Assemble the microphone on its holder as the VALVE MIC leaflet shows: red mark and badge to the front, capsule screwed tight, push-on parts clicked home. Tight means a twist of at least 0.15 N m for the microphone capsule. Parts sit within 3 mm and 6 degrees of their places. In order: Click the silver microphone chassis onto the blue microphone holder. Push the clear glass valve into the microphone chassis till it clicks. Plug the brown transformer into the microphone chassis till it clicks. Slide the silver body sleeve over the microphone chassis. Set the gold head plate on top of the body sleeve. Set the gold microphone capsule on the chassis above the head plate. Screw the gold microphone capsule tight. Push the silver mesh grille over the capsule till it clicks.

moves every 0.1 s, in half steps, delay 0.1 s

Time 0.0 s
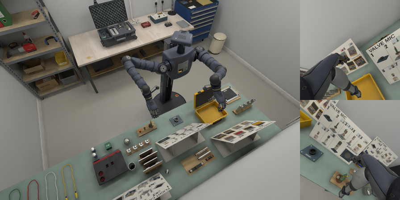C555 R502778416500600500549500413096t515488623i521606624m504606625r487607622l472604602e447714502 L622753411500600500451500587096t515512623i521394624m504394625r487393622l472396602e652740493

hold
R500496500 L500496500
R500488500e500488500 L500488500e500488500
R500476500e500474500 L500476500e502476501
R499466502e500464500 L501466503e502466501
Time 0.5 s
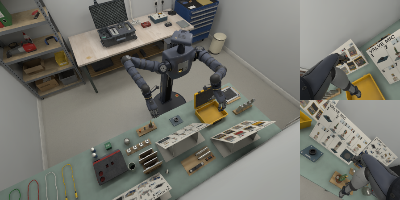C555 R502775415500600500549500413096t515488623i521606624m504606625r487607622l472604602e447711502 L622750411500600500451500587096t515512623i521394624m504394625r487393622l472396602e652737493

R501458503e500460500 L501458503e500460500
R502448501e499458502 L502448501e498452499
R500448500e499458502 L500448500e498452499
R500454500e500458500 L500454500e498454499
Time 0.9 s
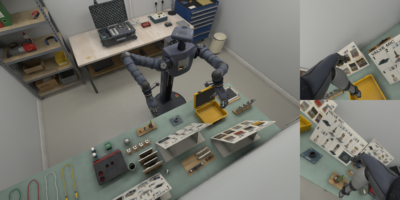C555 R502764416500600500549500413096t515488623i521606624m504606625r487607622l472604602e446702502 L622739412500600500451500587096t515512623i521394624m504394625r487393622l472396602e651727493

R500458500e500458500 L500458500e500458500
R500458500e500458500 L500458500e500458500
R500458500e500458500 L500458500e500458500
R500458500e500458500 L500458500e500458500
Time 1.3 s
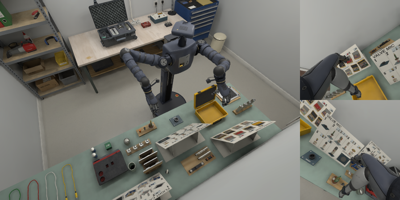C555 R502756416500600500549500413096t515488623i521606624m504606625r487607622l472604602e446695502 L622731411500600500451500587096t515512623i521394624m504394625r487393622l472396602e651720493

R500458500e500458500 L500458500e500460500
R502458501e500458500 L499458502e500460500
R502460501e500458500 L499460502e500460500
R499462502e500460500 L502460501e502460501
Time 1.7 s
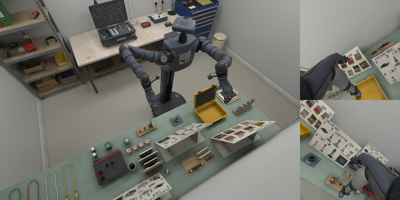C555 R502746415500600500549500413096t515488623i521606624m504606625r487607622l472604602e447686502 L622721412500600500451500587096t515512623i521394624m504394625r487393622l472396602e651711493

R499460502e500460500 L502460501e500460500
R500460500e500460500 L500462500e500460500
R500462500e500460500 L500462500e500462500
R500462500e500460500 L500460500e500460500
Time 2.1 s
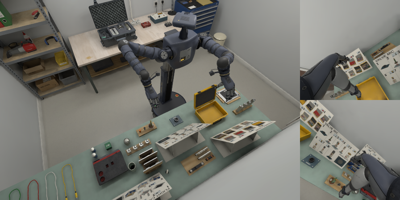C555 R502737416500600500549500413096t515488623i521606624m504606625r487607622l472604602e447675502 L622712411500600500451500587096t515512623i521394624m504394625r487393622l472396602e651700493

R502464501e501460498 L500464500e502464501
R502474501e501462498 L500474500e504470502
R500488500e499480497 L502488501
R500496500e500494500 L502496501
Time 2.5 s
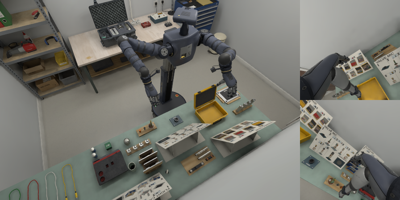C555 R502731416500600500549500413096t515488623i521606624m504606625r487607622l472604602e447667502 L622706412500600500451500587096t515512623i521394624m504394625r487393622l472396602e652693493

hold
hold
hold
hold
B500500502
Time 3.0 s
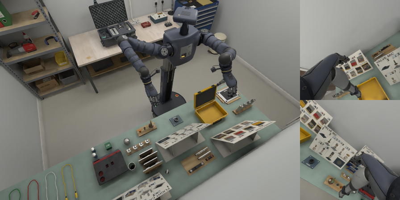C555 R502731416500600500549500413096t515488623i521606624m504606625r487607622l472604602e447667502 L622706411500600500451500587096t515512623i521394624m504394625r487393622l472396602e652693493

B500500506
B500500513
B500500521
L504500502 B500500528
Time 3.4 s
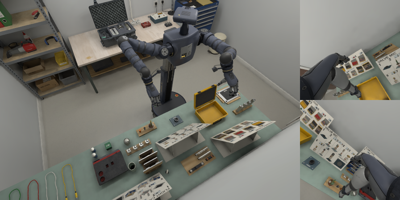C555 R507731413500600500552500414096t515488623i521606624m504606625r487607622l472604602e449667498 L627706414500600500448500586096t515512623i521394624m504394625r487393622l472396602e654693496

R504498500 B500500534
L504500502 B500500539
B500500545
L502500501 B500500551
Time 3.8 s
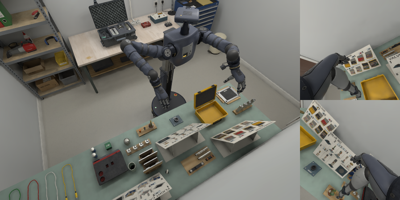C555 R524731408500600500562500421096t515488623i521606624m504606625r487607622l472604602e456668485 L644706423500600500438500579096t515512623i521394624m504394625r487393622l472396602e661693508

R502500501 B500500557
B500500562
B500500566
L503498503 B500500570
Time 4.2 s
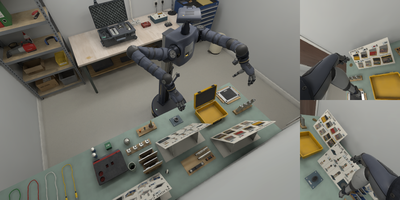C555 R553731403500600500575500434096t515488623i521606624m504606625r487607622l472604602e472668466 L668706441500600500425500566096t515512623i521394624m504394625r487393622l472396602e668693527

R501498503 B500500573
B500500576
L499500502 B500500579
B500500581
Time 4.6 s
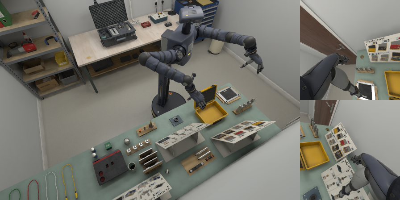C555 R589731406500600500588500453096t515488623i521606624m504606625r487607622l472604602e495667448 L692706469500600500412500547096t515512623i521394624m504394625r487393622l472396602e672693553

B500500582
B500500583
B500500584
B500500583
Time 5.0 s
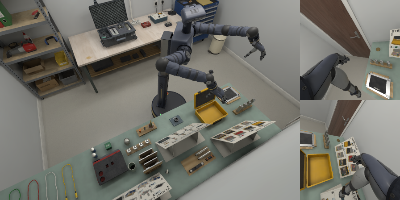C555 R626731418500600500597500477096t515488623i521606624m504606625r487607622l472604602e525667435 L710706504500600500403500523096t515512623i521394624m504394625r487393622l472396602e669694581

B500500582
B500500580
B500500578
B500500576
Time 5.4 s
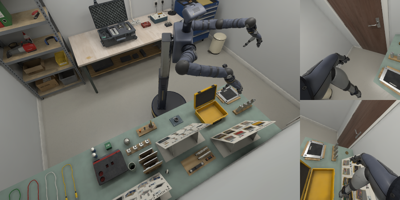C555 R654731435500600500600500499096t515488623i521606624m504606625r487607622l472604602e548667430 L717706538500600500400500501096t515512623i521394624m504394625r487393622l472396602e663694601

B500500573
B500500569
B500500564
B500500560
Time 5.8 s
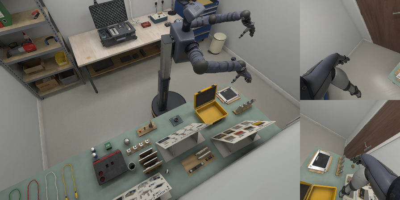C555 R681731461500600500597500523096t515488623i521606624m504606625r487607622l472604602e583667431 L717706576500600500403500477096t515512623i521394624m504394625r487393622l472396602e647694627

B500500555
L499498497 B500500549
B500500543
R499500497 B500500537
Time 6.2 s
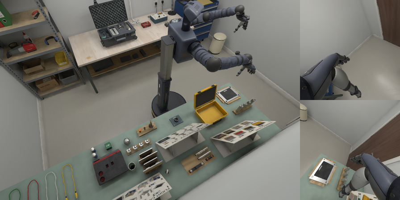C555 R694731481500600500593500538096t515488623i521606624m504606625r487607622l472604602e602667436 L712706600500600500407500462096t515512623i521394624m504394625r487393622l472396602e635693639

B500500531
B500500525
L501500498 B500500518
R497500497 L502500496 B500500511
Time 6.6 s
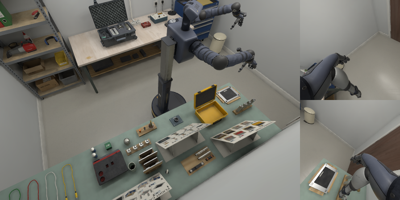C555 R699731491500600500589500545096t515488623i521606624m504606625r487607622l472604602e610667439 L708706611500600500411500455096t515512623i521394624m504394625r487393622l472396602e629693644

hold
B495500500
B486500499
R496498498 B476500499
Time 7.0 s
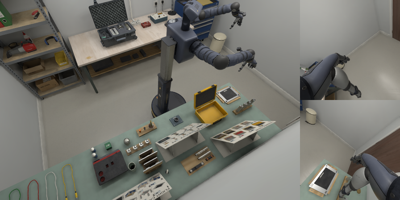C555 R698732491499600500589501546096t515488623i521606624m504606625r487607622l472604602e609667438 L707707612499600500411499454096t515512623i521394624m504394625r487393622l472396602e625693643

B468500499
B459500499
B451500499
B445500499
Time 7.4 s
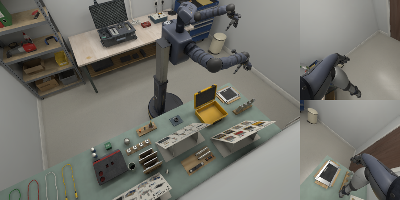C555 R682731483500600500589500546096t515488623i521606624m504606625r487607622l472604602e593668430 L690706603500600500411500454096t515512623i521394624m504394625r487393622l472396602e610693635

L496498498 B440500499
B436500499
B434500499
B433500499
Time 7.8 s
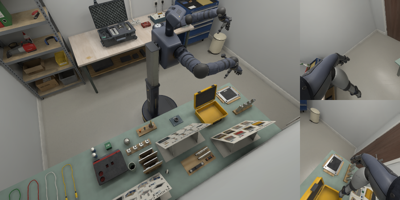C555 R657731469500600500589500545096t515488623i521606624m504606625r487607622l472604602e568668418 L666706590500600500411500455096t515512623i521394624m504394625r487393622l472396602e585693622

B433500499
B435500499
B438500499
B443500499
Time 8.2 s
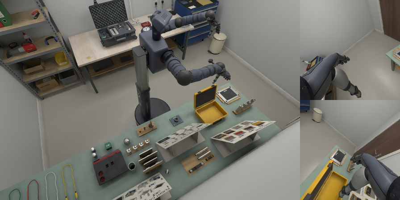C555 R631731456500600500589500545096t515488623i521606624m504606625r487607622l472604602e542667405 L640706576500600500411500455096t515512623i521394624m504394625r487393622l472396602e560693609

B449500499
L503502503 B456500499
B464500499
B473500500
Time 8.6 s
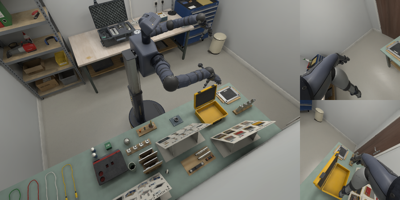C555 R614731447500600500589500545096t515488623i521606624m504606625r487607622l472604602e528667397 L623705567500600500411500455096t515512623i521394624m504394625r487393622l472396602e546693602

B483500500
B492500500
B498500497
B501500492
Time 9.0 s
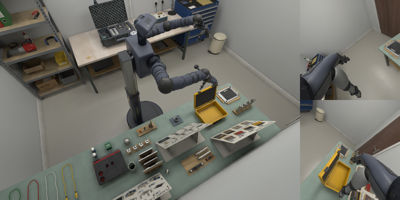C555 R608731444500600500590500545096t515488623i521606624m504606625r487607622l472604602e520667393 L618706564500600500411500455096t515512623i521394624m504394625r487393622l472396602e538693598

B501500485
B500500478
R495498496 L496496494 B500500471
B500500465
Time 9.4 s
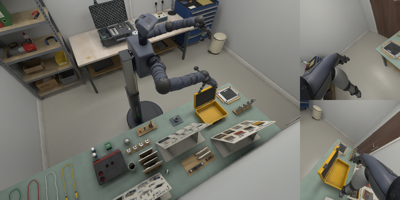C555 R605731438500600500592500540096t515488623i521606624m504606625r487607622l472604602e515667391 L621706557500600500408500460096t515512623i521394624m504394625r487393622l472396602e542693595

R499500497 B500500459
L502502501 B500500453
B500500447
L499500497 B500500443
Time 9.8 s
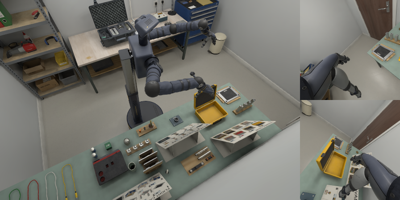C555 R592731417500600500597500525096t515488623i521606624m504606625r487607622l472604602e495668386 L627706533500600500403500475096t515512623i521394624m504394625r487393622l472396602e555693582

B500500438
R496500498 B500500433
B500500429
B500500426
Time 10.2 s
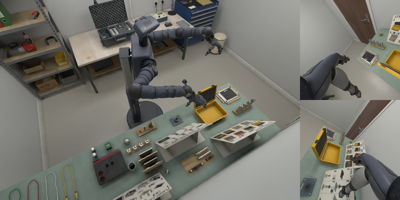C555 R574731397500600500600500508096t515488623i521606624m504606625r487607622l472604602e476668384 L628706505500600500400500492096t515512623i521394624m504394625r487393622l472396602e565693569

B500500424
R498498499 B500500421
L498498499 B500500419
B500500418
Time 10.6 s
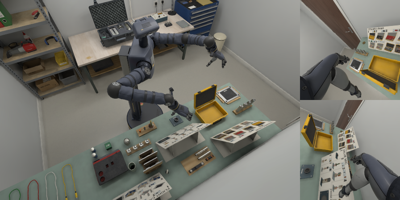C555 R540731374500600500598500481096t515488623i521606624m504606625r487607622l472604602e438668388 L621706464500600500402500519096t515512623i521394624m504394625r487393622l472396602e578693538

B500500417
B500500416
B500500417
B500500418
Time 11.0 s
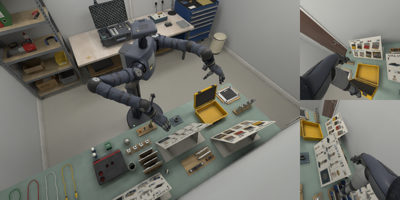C555 R503731361500600500590500457096t515488623i521606624m504606625r487607622l472604602e408668400 L604706427500600500410500543096t515512623i521394624m504394625r487393622l472396602e581693510

B500500420
B500500422
B500500424
B500500427
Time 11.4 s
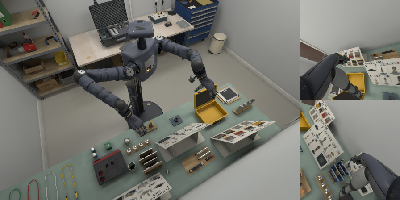C555 R466731357500600500577500436096t515488623i521606624m504606625r487607622l472604602e384668419 L580706397500600500423500563096t515512623i521394624m504394625r487393622l472396602e578693484

L501500503 B500500431
B500500435
B500500440
R504500502 B500500445
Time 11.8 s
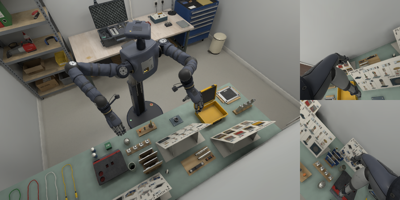C555 R435731362500600500563500422096t515488623i521606624m504606625r487607622l472604602e367668438 L555706378500600500437500578096t515512623i521394624m504394625r487393622l472396602e571693463

B500500450
B500500456
L504500502 B500500462
B500500468
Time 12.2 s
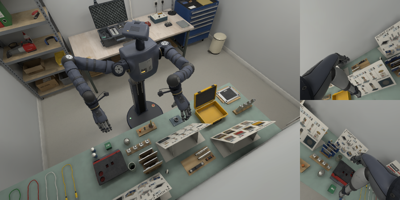C555 R415731368500600500551500414096t515488623i521606624m504606625r487607622l472604602e358668453 L536706367500600500449500586096t515512623i521394624m504394625r487393622l472396602e563693450

B500500474
B500500481
R503498499 B500500488
R504498500 L504500502
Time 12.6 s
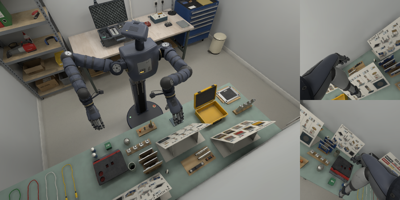C555 R407731372500600500546500411096t515488623i521606624m504606625r487607622l472604602e355668460 L527706364500600500454500589096t515512623i521394624m504394625r487393622l472396602e559693444

hold
hold
R500500500
hold
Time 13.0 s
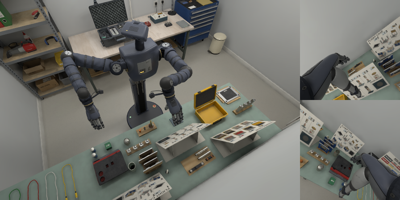C555 R407731372500600500546500411096t515488623i521606624m504606625r487607622l472604602e355667460 L528706364500600500454500589096t515512623i521394624m504394625r487393622l472396602e560693444

hold
hold
hold
hold
hold
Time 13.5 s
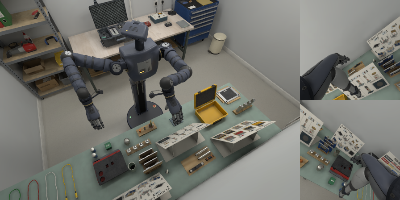C555 R407731372500600500546500411096t515488623i521606624m504606625r487607622l472604602e355668460 L528706364500600500454500589096t515512623i521394624m504394625r487393622l472396602e560693444

Li501500500r500516501l500505502
Li502500500m501500500r500543492l502529507
Lm502500500r502562465l506558491
Li502500500r503549448l507559463
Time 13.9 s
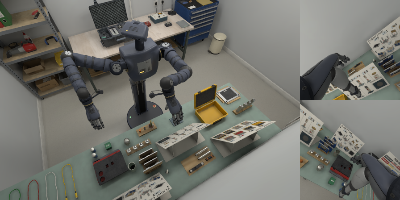C555 R407731372500600500546500411096t515488623i521606624m504606625r487607622l472604602e355668460 L528706364500600500454500589096t515512623i522395624m504394625r487424619l473414608e560693444

Ll505534455
Lr501504479l501507468
Ll500499487
L499502502t500498501i500504501m500502500r500499495l500500494
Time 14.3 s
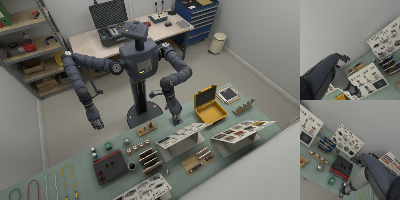C555 R407731372500600500546500411096t515488623i521606624m504606625r487607622l472604602e355668460 L528706364500600500454500589096t515512623i524395624m506394625r490460570l478461564e560693444

L491524511500514500500t500489501i500514501m500511500e526506511
L480556527500530500500t500489501i500514501m500512500e545528516
L473578539500540500500t500487501i500511500m500512500
L470588542500544500500t500488500i500510500m500512500
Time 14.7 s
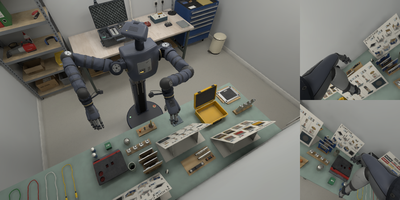C555 R407731372500600500546500411096t515488623i521606624m504606625r487607622l472604602e355668460 L525712367501600500464500593083t515503624i524407626m506403625r490460566l478461559e565696446

L467590543502546501500t500487500i500511500m500512500
L465590544501548503500t500488500i500511500m500512500
L465590544499548502500t500489500i500511500m500512500
L465590542500548500500t500490500i500512500m500512500e528558531
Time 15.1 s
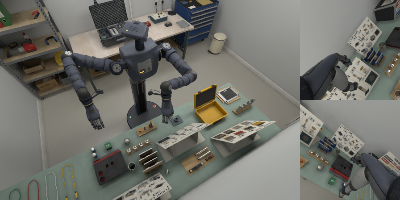C555 R407731372500600500546500411096t515488623i521606624m504606625r487607622l472604602e355668460 L517734377500600500503500600053t515487625i524421626m506419625r490460566l478461559e575716453

L467590543502548501500t500491500i500506500m500512500e518560529
L467590543502546501500t500491500i500506500m500505500e511568531
L465590542500546500500t500497500m500504500
L465590542500546500500t500496500
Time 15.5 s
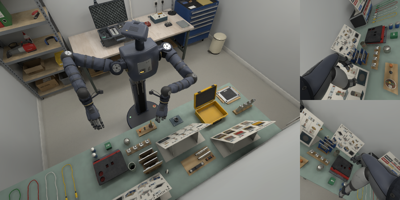C555 R407731372500600500546500411096t515488623i521606624m504606625r487607622l472604602e355667460 L509754387501600500538500592031t515476625i524431626m506431625r490460566l478461559e578729460

L467590543501546503500t500496499i500504499m500504499
L467590543501548503500t500498500i500501500m500501500
L467590543500548500500
L467590543500546500500
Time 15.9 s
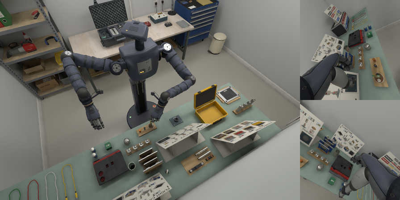C555 R407731372500600500546500411096t515488623i521606624m504606625r487607622l472604602e355667460 L502774396500600500569500573025t515473624i524434625m506433625r490460566l478461559e578740465

L469584539500544500500
L471574534500540500500
L482546523499524502500
L494518510499508502500
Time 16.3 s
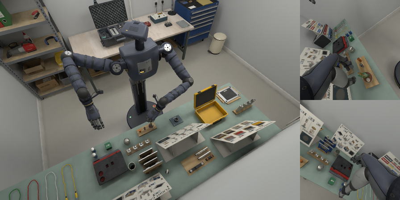C555 R407731372500600500546500411096t515488623i521606624m504606625r487607622l472604602e355667460 L495792404500600500588500548026t515474625i524433626m506433625r490460566l478461559e575746468

L501502503500502500500
hold
hold
hold
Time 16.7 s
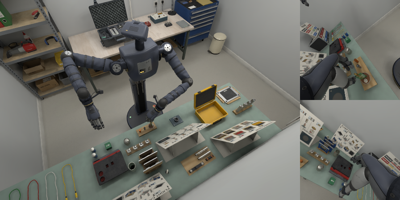C555 R407731372500600500546500411096t515488623i521606624m504606625r487607622l472604602e355667460 L495792405500600500589500546026t515474625i524433626m506433625r490460566l478461559e575746468

L501522498
L501548498500502500500
L500564500
L500566500500502500500
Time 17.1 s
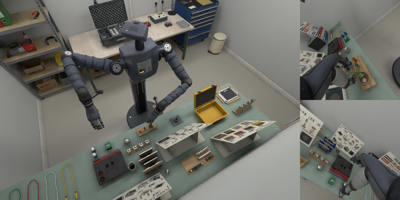C555 R407731372500600500546500411096t515488623i521606624m504606625r487607622l472604602e355667460 L495801404500600500589500545026t515474625i524433626m506433625r490460566l478461559e573750469

L500558500e489516506
L500542500
L500520500
hold
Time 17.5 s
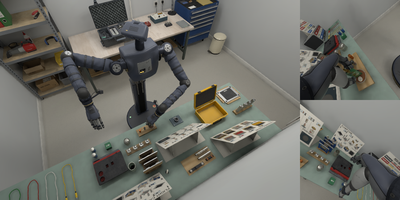C555 R407731372500600500546500411096t515488623i521606624m504606625r487607622l472604602e355667460 L495811404500600501589500545026t515474625i524433626m506433625r490460566l478461559e571752470

L502500501
hold
L500500500
hold
Lt500495500i500506500m500504500
Lm500505500
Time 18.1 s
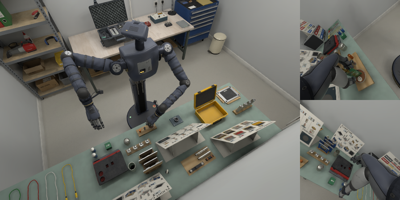C555 R407731372500600500546500411096t515488623i521606624m504606625r487607622l472604602e355667460 L495811404500600500589500545026t515474625i524433626m506433625r490460566l478461559e571752470

Lt500495500i500507500m500505500
Lt500495500i500507500m500505500
Lt500495500i500507500m500505500
Lt500495500i500507500m500505500
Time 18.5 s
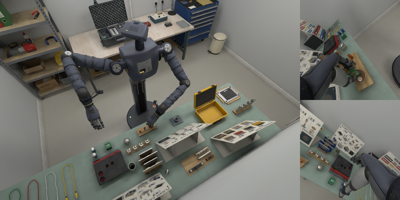C555 R407731372500600500546500411096t515488623i521606624m504606625r487607622l472604602e355667460 L495811404500600500589500545012t515467625i524442626m506439626r490460566l478461559e571752470

Lt500495500i500507500m500505500
Lt500495500m500505500
L500498500t500495500m500505500
L500488500t500498499i499503499m500501499
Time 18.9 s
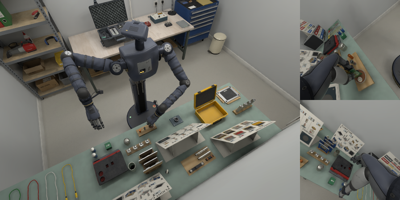C555 R407731372500600500546500411096t515488623i521606624m504606625r487607622l472604602e355667460 L495811404500600500589500545001t515463625i525448626m506445626r490460566l478461559e571752470

L502474501t501483493i497511496m500507496r500500499l501499499
L506448502t504468484i494518492m499514491r500500497l501499497
L517430505t506459475i493522489m499519488
L549434513499500502500t506460476i492520489r500500497
